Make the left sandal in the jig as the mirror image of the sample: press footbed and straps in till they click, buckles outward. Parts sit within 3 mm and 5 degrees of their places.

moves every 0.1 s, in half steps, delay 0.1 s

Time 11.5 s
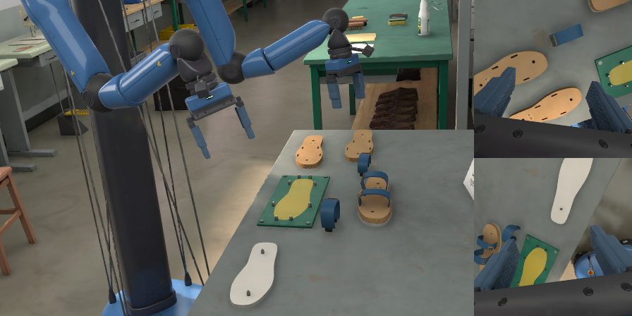C521 R483619569529594482407524473094e407595623 L566637685511599488425500434094e485606702

hold
B502496495
B507486485
B511476476
B512475476
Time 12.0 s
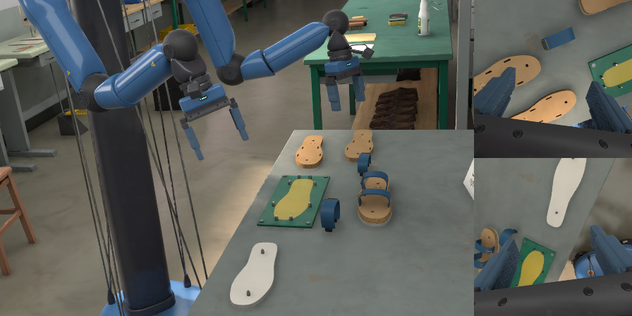C521 R478618564528594481406523476094e404595621 L564638678510599487423500437094e484606698

B508485485
hold
hold
hold
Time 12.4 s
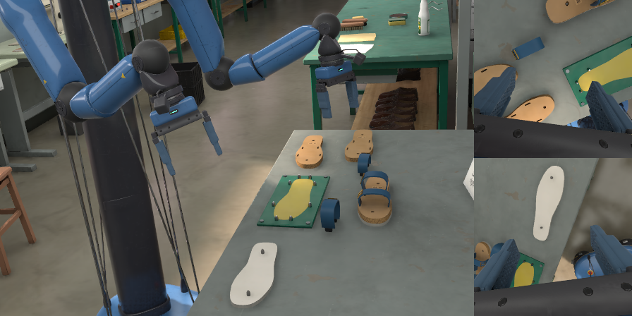C521 R466620552529594481405525480094e396595614 L557636663511599489420502440094e479606687

hold
hold
hold
hold
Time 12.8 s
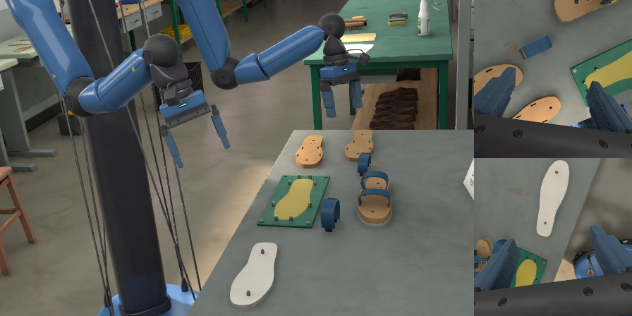C521 R469618556528594480405524479094e396595615 L560638667510599487420500440094e480606688

hold
hold
L498506497497502499484
R502498503 L487508478496506500500
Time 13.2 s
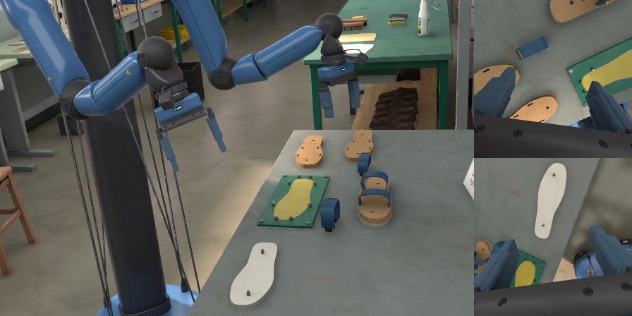C521 R468619555528594480405524480094e396595614 L559638665510599487420500440094e479607688

L470514448493510500500
L458518425489514497500
L451520413488518495500
L448524410486520496500
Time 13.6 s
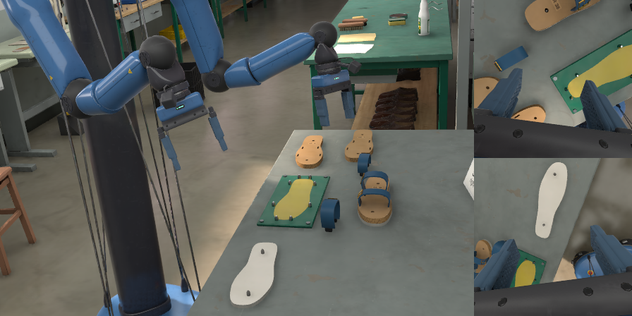C521 R468619555528594480405524480094e396595615 L552641653510598480415498447078e475608687

L448526410485520497500
L450526411485518497500
L449526409485518497500
L448526407485520497500
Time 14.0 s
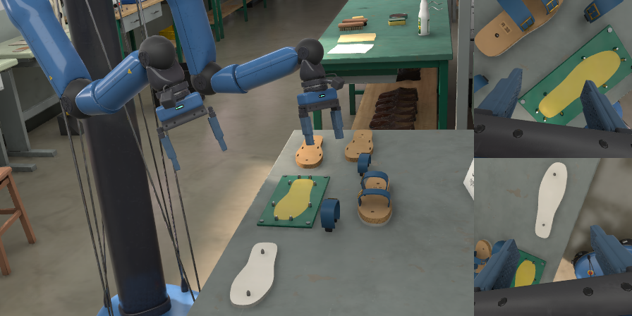C521 R468619555528594480405524480094e396595614 L541647633509595469408495461078e467609687

L446526407486520496500
L446524407485520497500
L447524408485520497500
L448524410485520497500
